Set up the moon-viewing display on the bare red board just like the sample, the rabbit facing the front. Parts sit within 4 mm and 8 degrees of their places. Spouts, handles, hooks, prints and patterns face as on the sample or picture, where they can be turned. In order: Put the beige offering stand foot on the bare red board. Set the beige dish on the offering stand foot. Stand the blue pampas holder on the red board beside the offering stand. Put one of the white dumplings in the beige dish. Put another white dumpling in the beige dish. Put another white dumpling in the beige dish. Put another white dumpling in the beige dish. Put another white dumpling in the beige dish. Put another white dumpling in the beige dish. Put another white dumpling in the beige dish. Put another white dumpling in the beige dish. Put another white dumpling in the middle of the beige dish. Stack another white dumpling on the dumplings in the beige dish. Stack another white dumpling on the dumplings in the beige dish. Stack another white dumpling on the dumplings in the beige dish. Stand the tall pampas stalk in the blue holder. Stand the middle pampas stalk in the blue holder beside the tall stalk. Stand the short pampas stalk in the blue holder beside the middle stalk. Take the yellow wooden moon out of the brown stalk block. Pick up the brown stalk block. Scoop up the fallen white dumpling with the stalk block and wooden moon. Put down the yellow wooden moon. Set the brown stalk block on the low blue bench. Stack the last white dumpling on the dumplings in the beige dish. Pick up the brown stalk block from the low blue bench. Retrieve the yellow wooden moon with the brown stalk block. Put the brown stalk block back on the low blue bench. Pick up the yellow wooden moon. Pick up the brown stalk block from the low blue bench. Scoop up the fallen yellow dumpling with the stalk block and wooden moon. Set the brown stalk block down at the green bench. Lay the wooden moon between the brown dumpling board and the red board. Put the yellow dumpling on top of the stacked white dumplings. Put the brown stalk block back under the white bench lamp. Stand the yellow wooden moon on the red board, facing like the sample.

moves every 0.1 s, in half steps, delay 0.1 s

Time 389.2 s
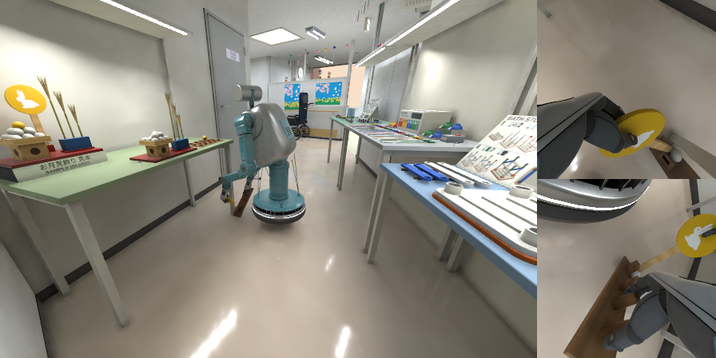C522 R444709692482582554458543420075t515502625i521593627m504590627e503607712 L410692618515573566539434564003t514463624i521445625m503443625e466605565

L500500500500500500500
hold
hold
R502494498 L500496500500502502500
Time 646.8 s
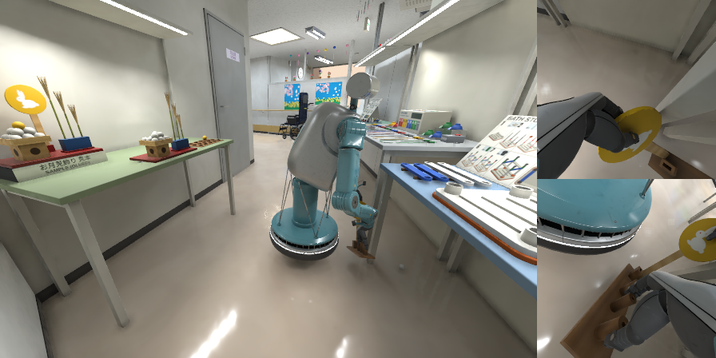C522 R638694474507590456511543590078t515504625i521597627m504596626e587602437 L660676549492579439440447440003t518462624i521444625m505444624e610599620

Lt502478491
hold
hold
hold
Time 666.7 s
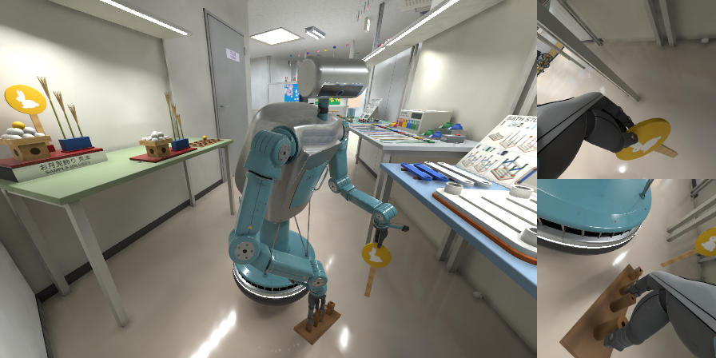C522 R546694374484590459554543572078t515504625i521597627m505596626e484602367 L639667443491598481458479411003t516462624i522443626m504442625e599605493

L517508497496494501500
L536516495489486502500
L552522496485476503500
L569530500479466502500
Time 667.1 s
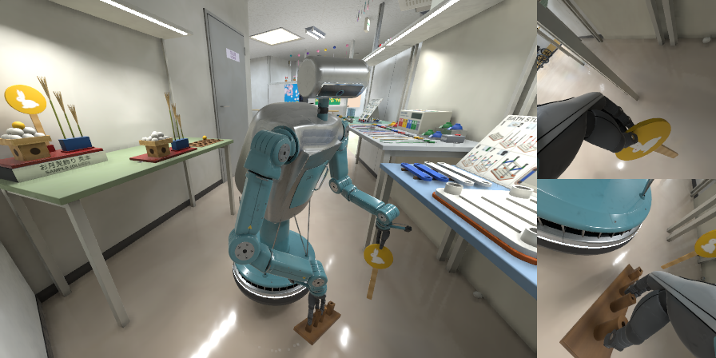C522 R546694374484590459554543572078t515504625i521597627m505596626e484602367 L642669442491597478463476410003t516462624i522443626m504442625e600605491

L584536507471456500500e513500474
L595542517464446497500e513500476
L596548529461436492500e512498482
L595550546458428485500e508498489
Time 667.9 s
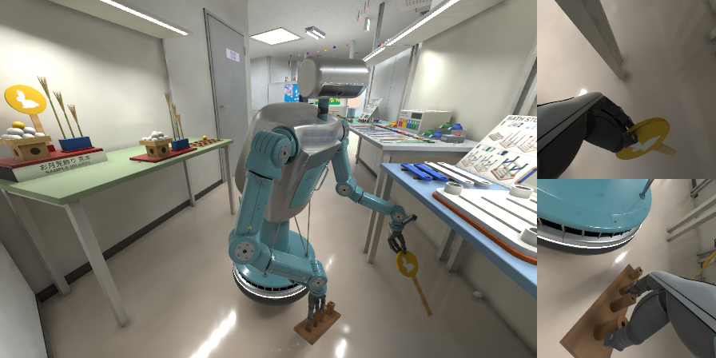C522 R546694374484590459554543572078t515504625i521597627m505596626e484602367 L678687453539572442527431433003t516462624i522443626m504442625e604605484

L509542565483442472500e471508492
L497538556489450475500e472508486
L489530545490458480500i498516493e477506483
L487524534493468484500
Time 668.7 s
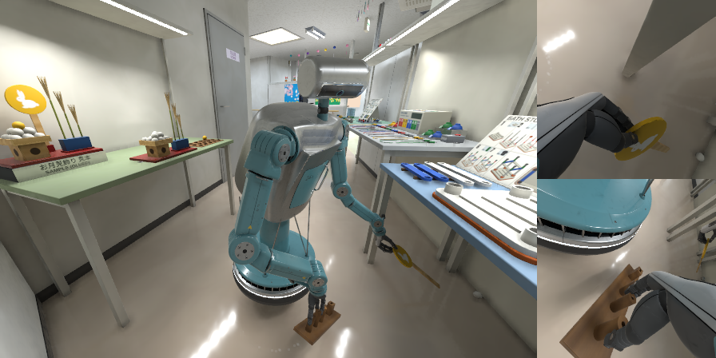C522 R546694374484590459554543572078t515504625i521597627m505596626e484602367 L680699472584545469536412468003t516462624i520443626m504443624e596607480

hold
Rt498515500i500495501
L500498498500502500500
L504494493502508502500
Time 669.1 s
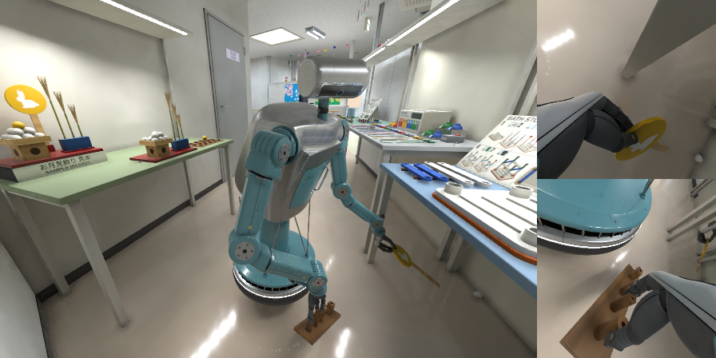C522 R546694374484590459554543572078t515504625i522597627m505596626e484602367 L680699473584545470535412467003t516462624i520444626m504443624e596607480

L509488485503516505500
Rt501515500 L513482476504526509500
L515474464507538514500
L513468454511550518500
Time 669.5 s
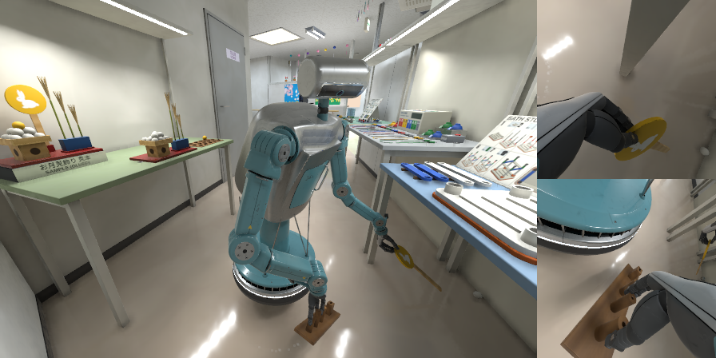C522 R546694374484590459554543572078t514504625i522597627m505596626e484602367 L682697469578549462535414462003t516462624i520444626m504443624e598606481

L509462445516560520500
L501458435524570521500e537490509
L488452426534580523500e540488502
L471444423543592521500
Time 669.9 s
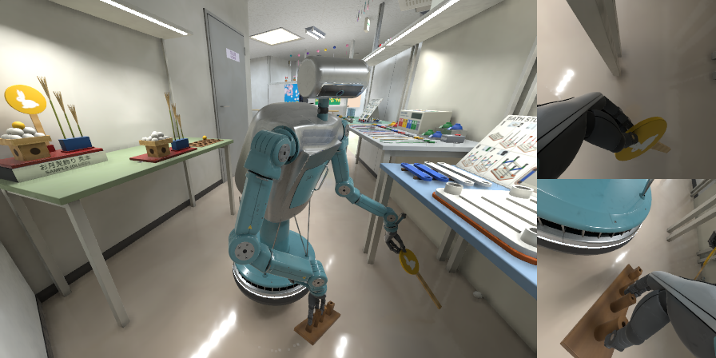C522 R546694374484590459554543572078t514504625i522597627m505596626e484602367 L682690457549565442525425439003t516462624i520444626m504443624e603605484

L450442423550600514500
L435442430554598505500
Rt502515500i498496501 L422446441554590497500
L413450454547580491500
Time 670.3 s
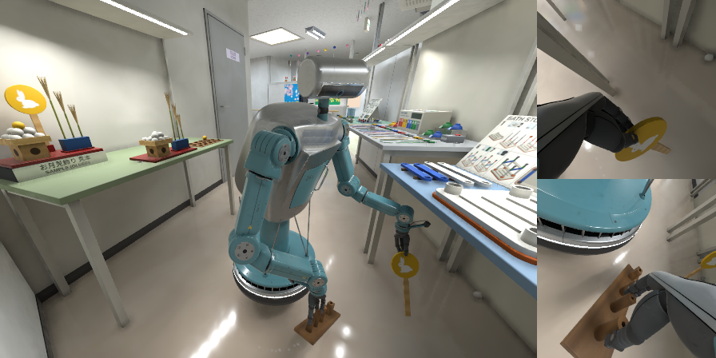C522 R546694374484590459554543572078t514504625i522597627m505596626e484602367 L671679442502588453478454414003t516462624i520444626m504443624e607604482

L413456468540570486500e473506525
L415460479532558484500e475504534
L421466488524546484500e477502534
L431472496517536487500e481502533
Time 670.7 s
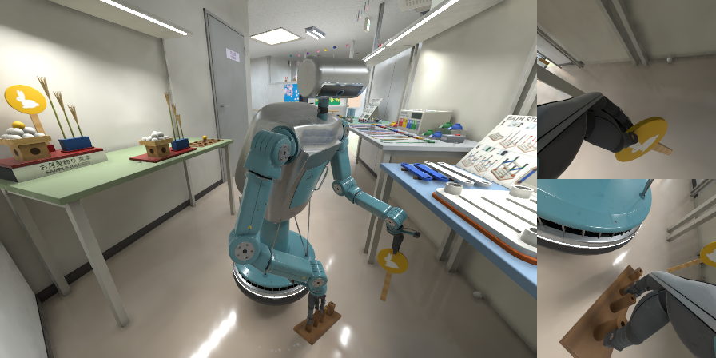C522 R546694374484590459554543572078t516504625i522598627m505596626e484602367 L653669435494599484433485428003t516462624i520444626m504443624e602605487

Rt499515500 L445478501513528488500e486500528
L461484502510520492500t502480492m500506498
L477490502505512495500
L490496500
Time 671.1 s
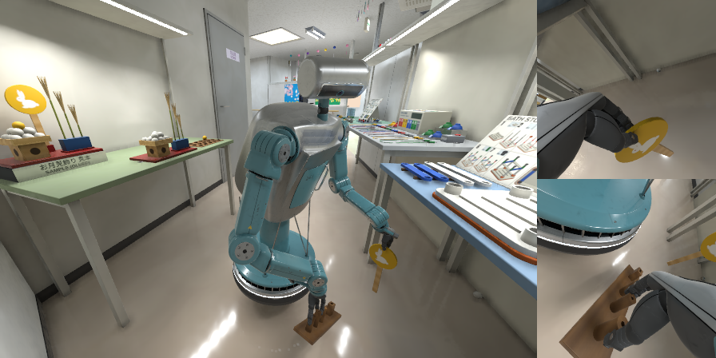C522 R546694374484590459554543572078t516504625i522598627m505596626e484602367 L641664435501600495418498443003t516462624i520444626m504443624e598605492

hold
hold
L500500500
hold
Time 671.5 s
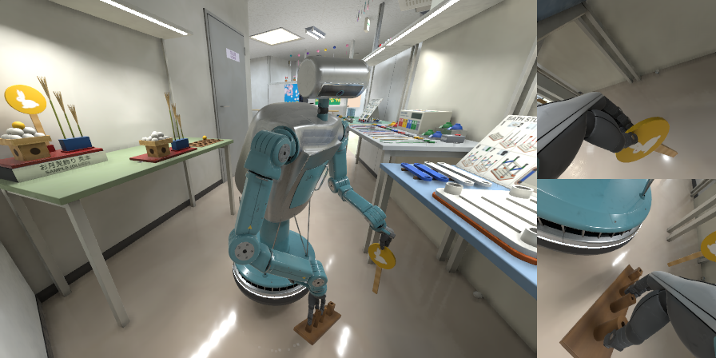C522 R546694374484590459554543572078t516504625i522598627m505596626e484602367 L640663435502600496416499445003t515462624i520444626m504443625e598605493

L500502500
L500504500
L500508500500500502500
L500512500
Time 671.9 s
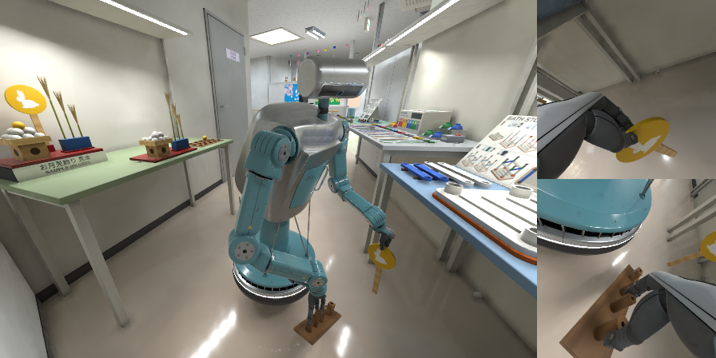C522 R546694374484590459554543572078t516504625i522598627m505596626e484602367 L640664435502600496416499445003t515462624i520444626m504443625e598605493

L502516500
L502518500500500502500
L502520500
L500520498500500502500
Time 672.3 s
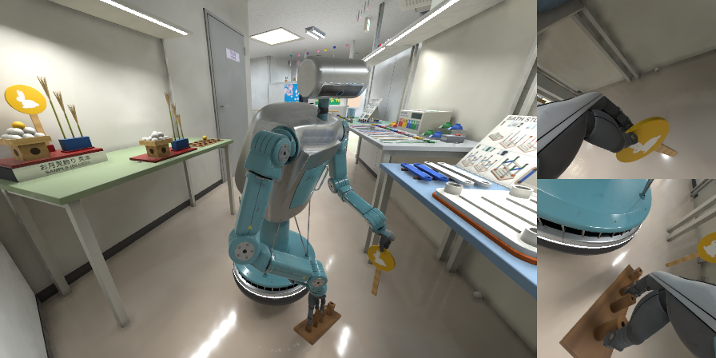C522 R546694374484590459554543572078t516504625i522598627m505596626e484602367 L640667436500600496416498445003t515462624i520444626m504443625e598605492

L500520500
L502520500500500502500
L502520500
L500520500502500502500
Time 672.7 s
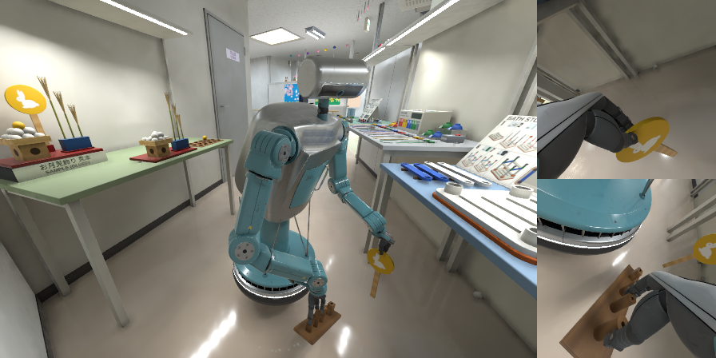C522 R546694374484590459554543572078t516504625i522598627m505596626e484602367 L640672435499600496417497445003t515462624i520444626m504443625e597606491

L500520500
L502522500500500502500
L502520498e507500493
L500520498500500502500t501481493
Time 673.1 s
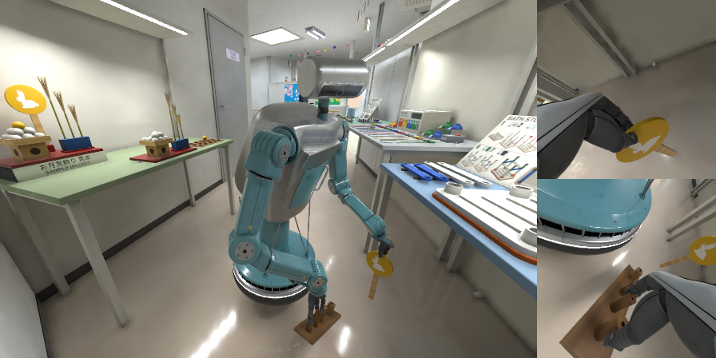C522 R546694374484590459554543572078t516504625i522598627m505596626e484602367 L640676435497600497417496445003t515462624i520444626m504443625e597606489

L500518500
L500516500500500502500
L500512500
L500508500
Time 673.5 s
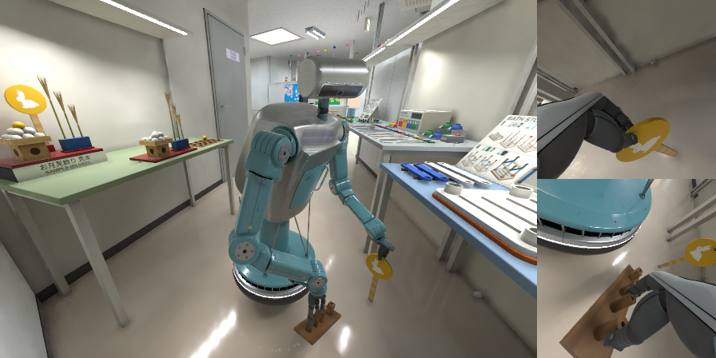C522 R546694374484590459554543572078t516504625i522598627m505596626e484602367 L641680435496600496417495445003t515462624i520444626m504443625e598606488

hold
hold
hold
hold
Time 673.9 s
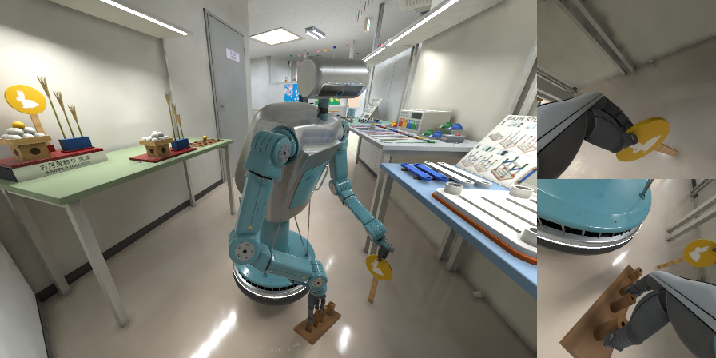C522 R546694374484590459554543572078t516504625i522598627m505596626e484602367 L641681435496600496417495445003t515462624i520444625m504443625e598606488

L500502500
hold
L500502500
hold
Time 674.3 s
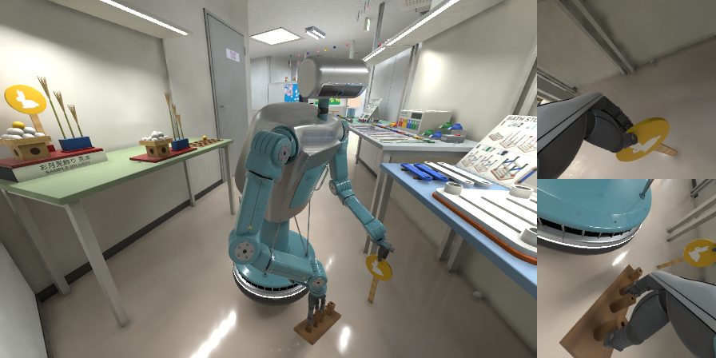C522 R546694374484590459554543572078t516504625i522598627m505596626e484602367 L641682435496600496417495445003t515462624i520444625m504443625e598606487

Rt498515500 L500502500
hold
hold
L500502500
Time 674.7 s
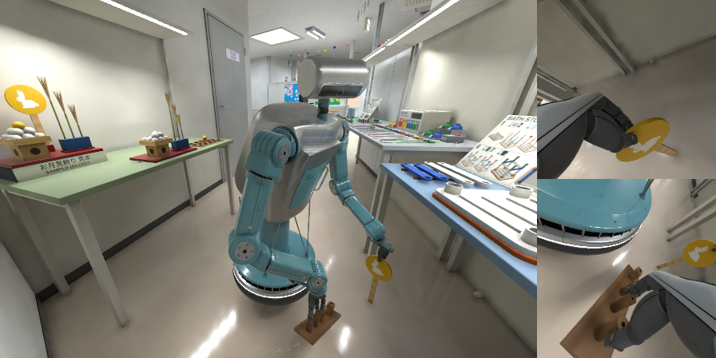C522 R546694374484590459554543572078t514504625i522598627m505596626e484602367 L641682435496600496417495445003t515462624i520444625m504443625e598606487

hold
Rt501515500i499495501 L500504500
L500500500
hold
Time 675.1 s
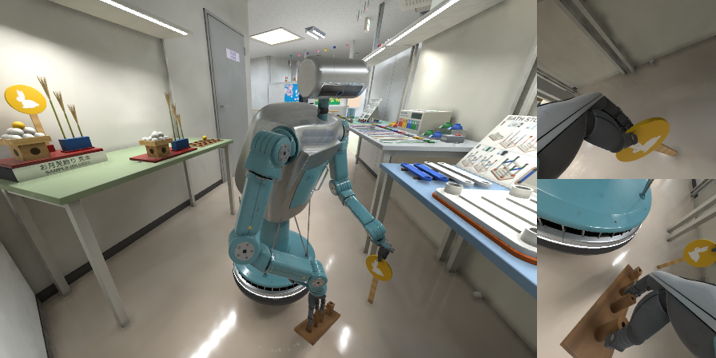C522 R546694374484590459554543572079t514503625i522598627m505596626e484602367 L641682435496600496417495445003t515462624i520444625m504443625e598606487

hold
hold
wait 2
Lt501488496i500509497m500504498
Lt500498500i500502500m500501500
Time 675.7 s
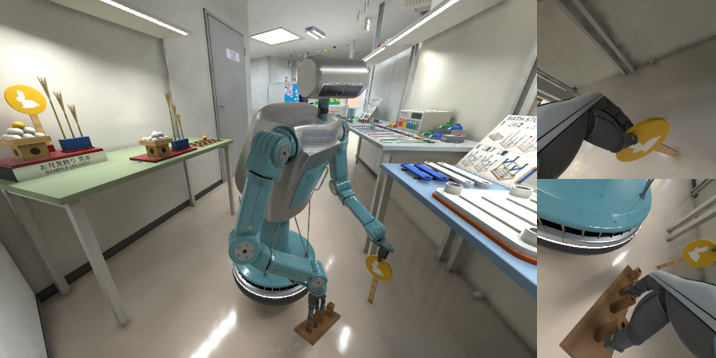C522 R546694374484590459554543572079t514503625i522597627m505595626e484602367 L641682435496600496417495445004t515462624i520444626m504443625e598606487

Rt502516501m501491499 Lt500501500i500499500m500499500
Lt500501500i500499500m500498500
Lt500501499i500498499
Lt500502500i500498500m500497500
Lt500503500i499497500m500497500
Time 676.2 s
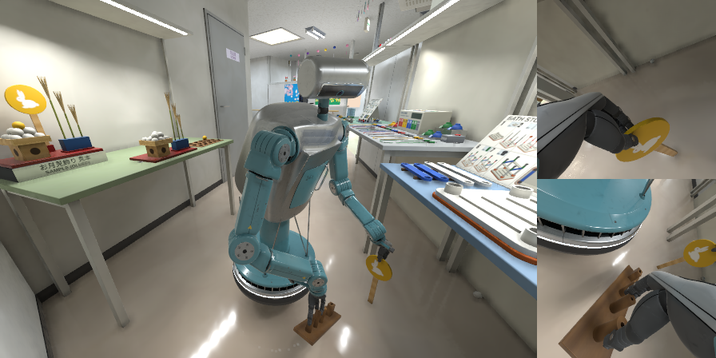C522 R546694374484590459554543572079t516503625i522597627m505595626e484602367 L641682435496600496417495445008t514465625i520442626m504441625e598606487

Lt500503500i500498500m500499500
hold
Li501500500
Lt501500500i501500500
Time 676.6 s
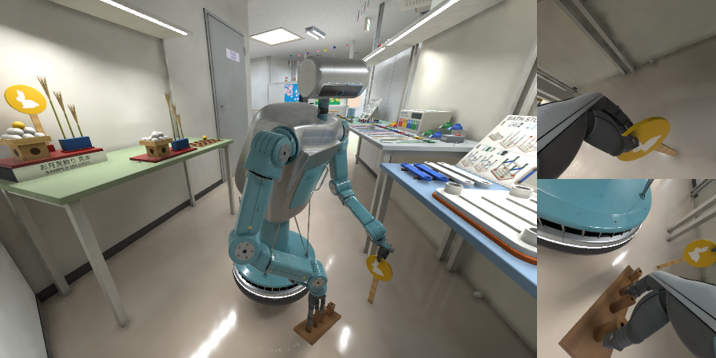C522 R546694374484590459554543572079t516503625i522597627m505595626e484602367 L641682435496600496417495445013t514468625i520439626m504439625e598606487

Rt500517500 Lm500499500
hold
hold
hold
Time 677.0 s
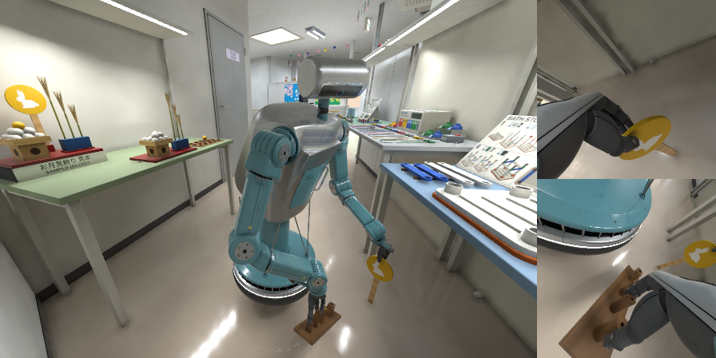C522 R546694374484590459554543572078t516503625i522597627m505595626e484602367 L641682435496600496417495445013t515468625i521439626m504439625e598606487

hold
hold
hold
hold
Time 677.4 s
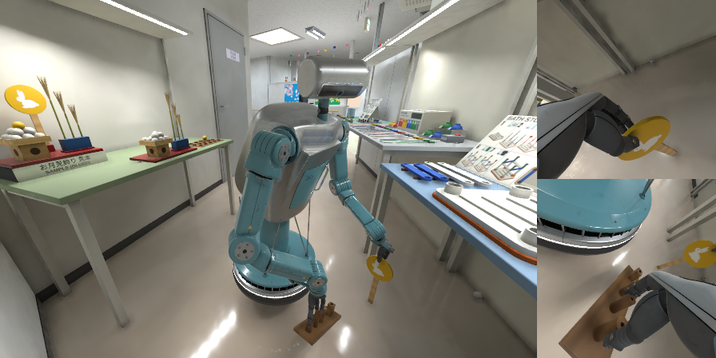C522 R546694374484590459554543572078t516503625i522597627m505595626e484602367 L641682435496600496417495445013t515468625i521439626m504439625e598606487

hold
hold
hold
hold
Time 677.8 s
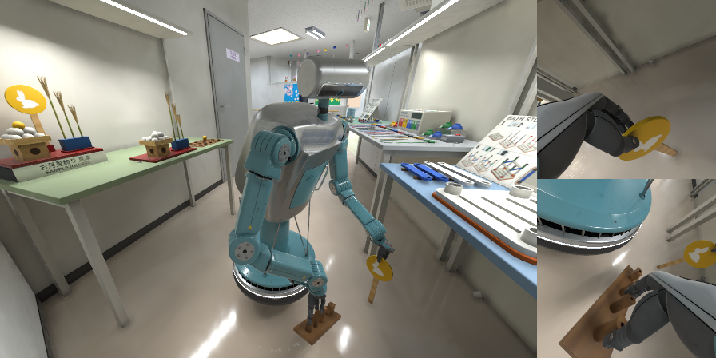C522 R546694374484590459554543572078t516503625i522597627m505595626e484602367 L641682435496600496417495445013t515468625i521439626m504439625e598606487

hold
L500504502
Rt499516500 L500508502502500500500
L500516500
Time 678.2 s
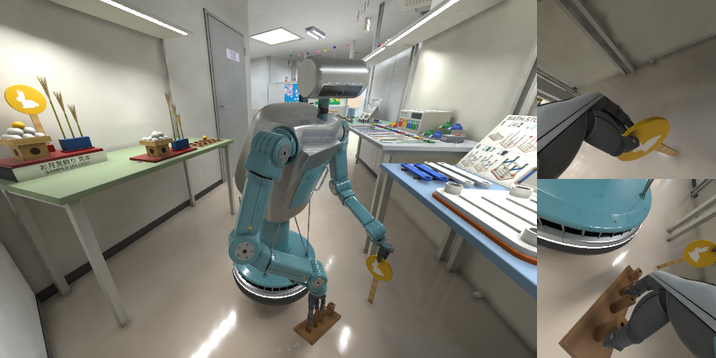C522 R546694374484590459554543572078t516503625i522597627m505595626e484602367 L641682435496600496417495445013t515468625i521439626m504439625e598606487

L500522498502500498500
L498526500
L498530500503500496500
L500530500503498496500
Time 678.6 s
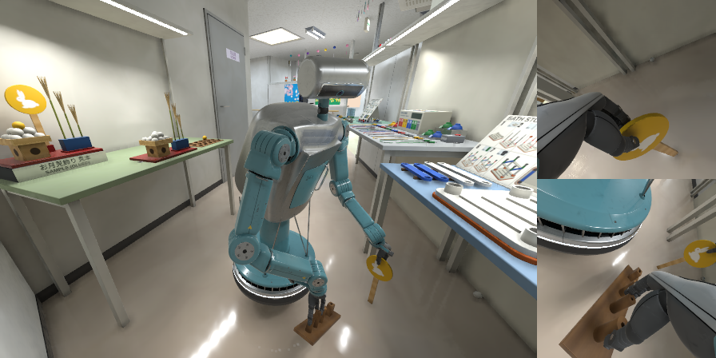C522 R546694374484590459554543572079t515503625i522597627m505595626e484602367 L641687435496600498417496445013t515468625i521439626m504439625e598606484

L500530498503498496500
L502524500
L500518500500500498500
L500512500
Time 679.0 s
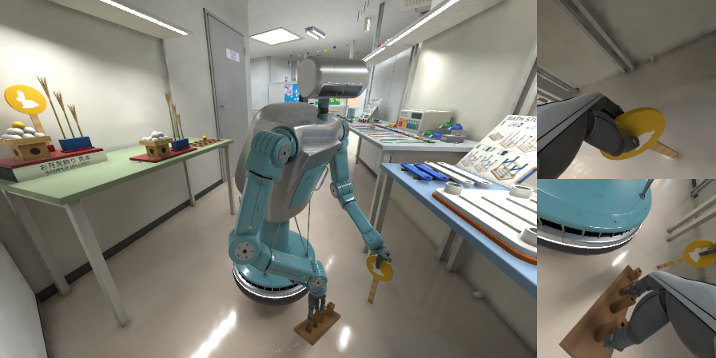C522 R546694374484590459554543572079t515503625i522597627m505595626e484602367 L641693435499600500417499444013t515468625i521439626m504439625e597607479

L500508500
hold
hold
hold
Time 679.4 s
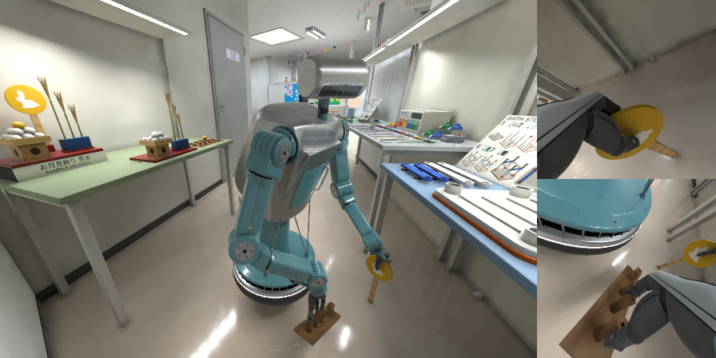C522 R546694374484590459554543572079t515503625i522597627m505595626e484602367 L641695435499600500417499444013t515468625i521439626m504439625e597607478

Lt500494500i500506500m500505500
hold
Lt500494500i500506500m500505500
Lt500499500i500501500m500505500
Lt500494498i500505498m501502499
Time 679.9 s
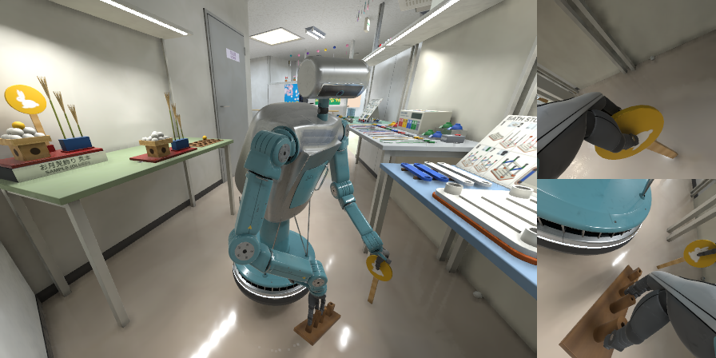C522 R546694374484590459554543572079t515503625i522597627m505595626e484602367 L641695435499600500417499444006t515464625i521443626m504443626e597607478

Lt501485495i500510496m501503498
Rt501517500 Lt502478491i499514494m501505497
Lt502478491i499514494m500506497
Lt503478491m500507496
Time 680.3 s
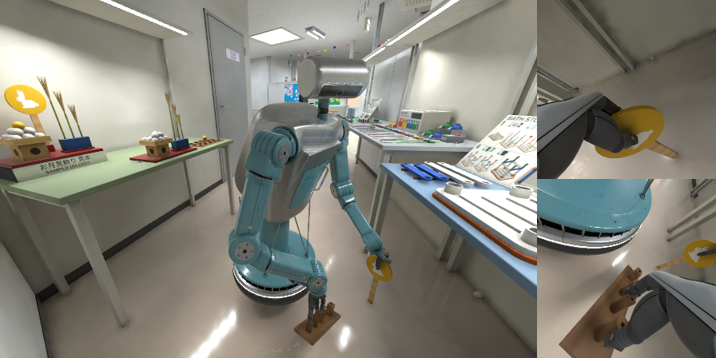C522 R546694374484590459554543572078t515503625i522597627m505595626e484602367 L641695435499600500417499444003t515463624i521445626m504443625e597607478

hold
Li498514494
hold
hold
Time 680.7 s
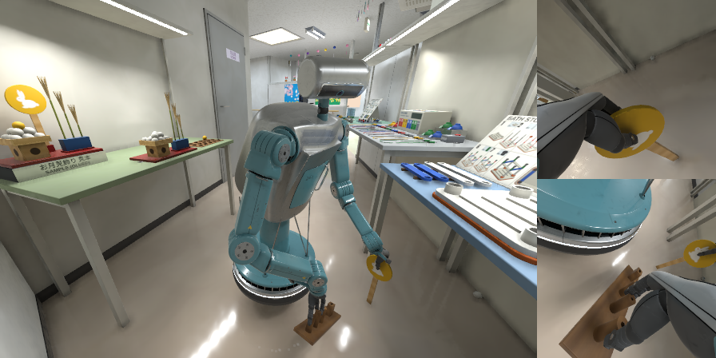C522 R546694374484590459554543572078t515503625i522597627m505595626e484602367 L641695435499600500417499444003t515463624i521445626m504443625e597607478

hold
L500498500
L500494500
L500486500
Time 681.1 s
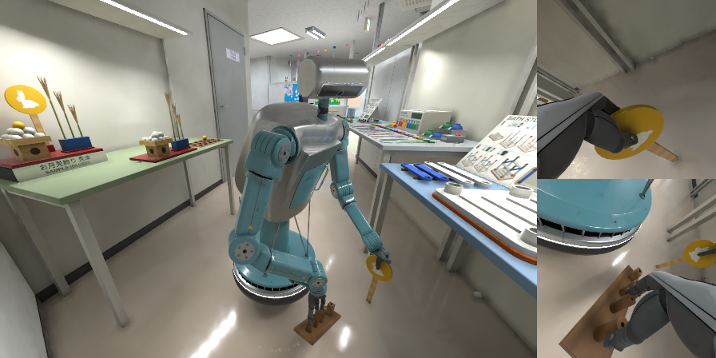C522 R546694374484590459554543572078t515503625i522597627m505595626e484602367 L641695435499600500417499444003t515462624i520444626m504444625e597607478

L500480500
L500476502
L500474502502500500500
L500478500
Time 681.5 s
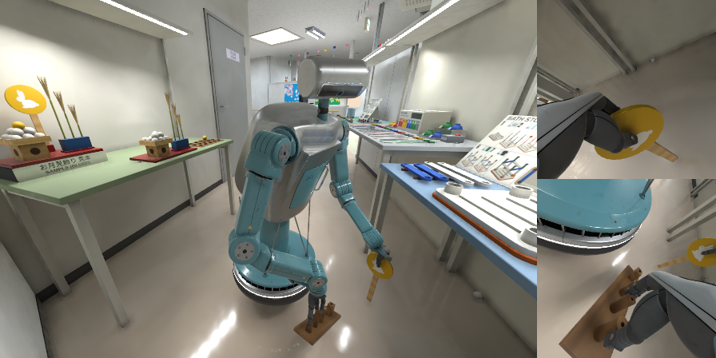C522 R546694374484590459554543572078t515503625i522597627m505595626e484602367 L641690435499600500417499444003t515462624i520444626m504444625e597607481

L500484500
L500492500
L500496500
hold
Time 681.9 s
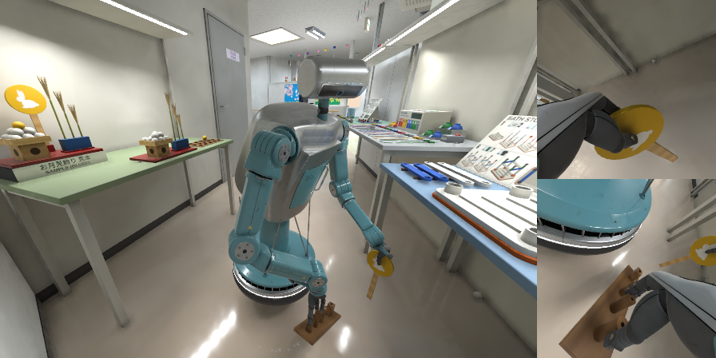C522 R546694374484590459554543572078t515503625i522597627m505595626e484602367 L641687435499600501417500444003t515462624i520444626m504444625e597607482

hold
L498500512498504502500
L497498524497508504500
L494496542497514505500e508492561
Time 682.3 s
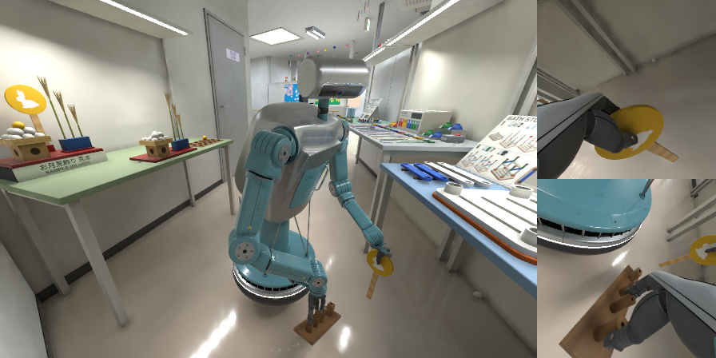C522 R546694374484590459554543572078t515503625i522597627m505595626e484602367 L640687437498600500416499446003t515462624i520444626m504444625e597607484

L494496552496520507500
L490496559494522509500
L490496559494522509500
L492496562494522509500
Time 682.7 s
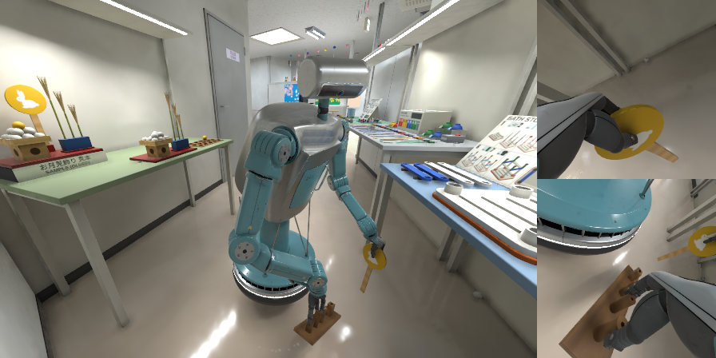C522 R546694374484590459554543572078t515503625i522597627m505595626e484602367 L638686448493600497410492458003t515462624i520444626m504444625e598604499

L492494560494522509500
L492494560496522509500
L493496558496520509500
L494498548496516507500
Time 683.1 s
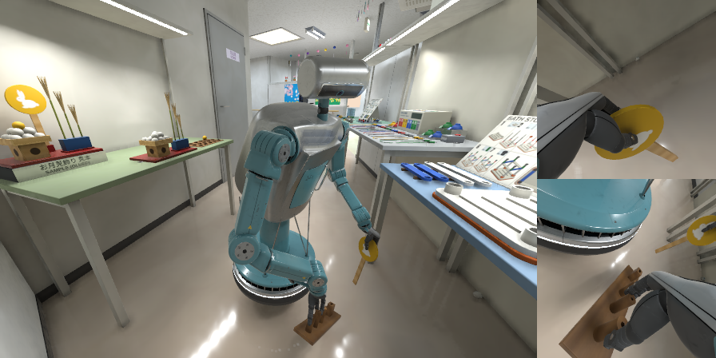C522 R546694374484590459554543572078t515503625i522597627m505595626e484602367 L636685460486599496405485474003t515462624i520444626m504444625e600597514

L495498534497512505500
L497498516
hold
L500500500
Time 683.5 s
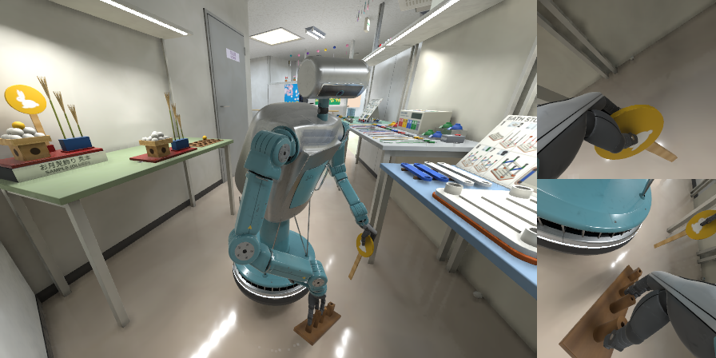C522 R546694374484590459554543572078t515503625i522597627m505595626e484602367 L635685466482598495404481481003t515462624i520444626m504444625e602592522

hold
hold
B501499496
B502499488
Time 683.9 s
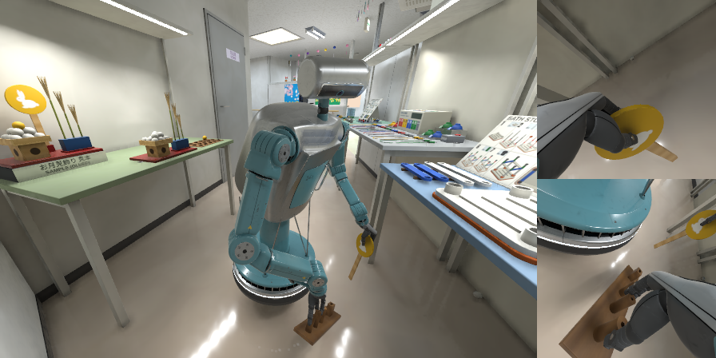C522 R546694373484590459554543572078t515503625i522597627m505595626e484602367 L636685466482598495404481481003t515462624i520444626m504444625e602592522

B502498479
B503496471
B505495463
B506494456
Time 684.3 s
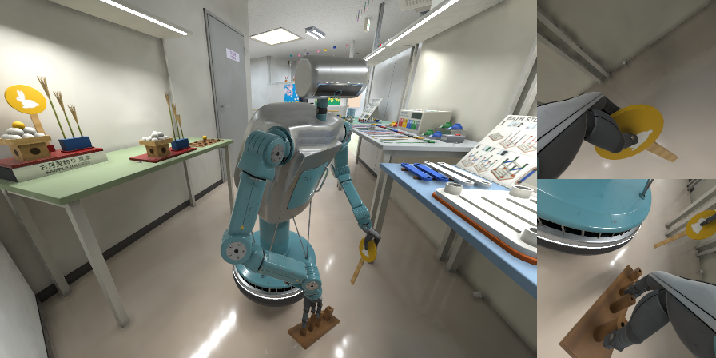C522 R540694369481590460559543568078t515503625i522597627m505595626e478602367 L636685455482598496403481488003t515462624i520444626m504444625e605592515

B506493449
B507492443
B508492437
B508491431
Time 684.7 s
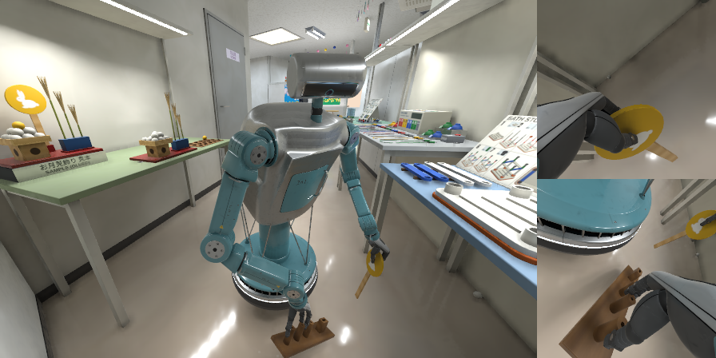C522 R525694361475590464570542558078t515503625i522597627m505595626e464602368 L633685430481598499402481504003t515462624i520444626m504444625e612592496

B509491427
B509490424
B509490422
B510489420
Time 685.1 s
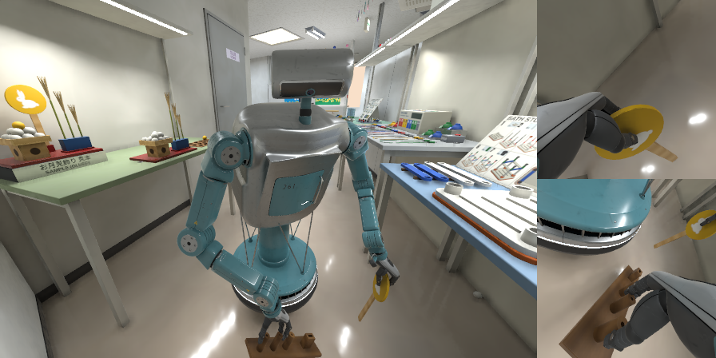C522 R501694354467590471581542540078t515503625i522597627m505595626e445602375 L623685397482598503405481526003t515462624i520444626m504444625e617592467

B510489419
B510489418
B509489419
B509490422
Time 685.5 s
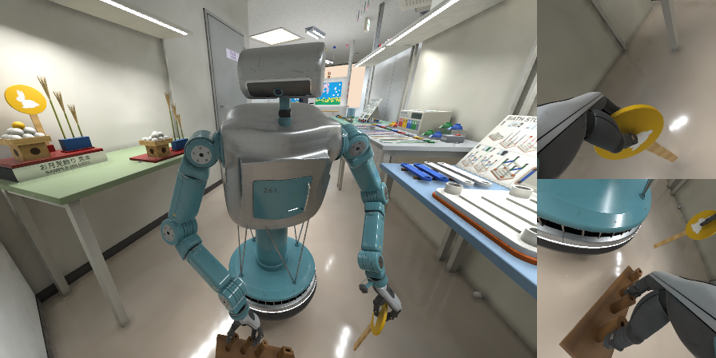C522 R475694353461590480589542519078t515503625i522597627m505595626e425602387 L603685365483598508415481549003t515462624i520444626m504444625e615592433

B509490425
B509491428
B508491432
B508492438
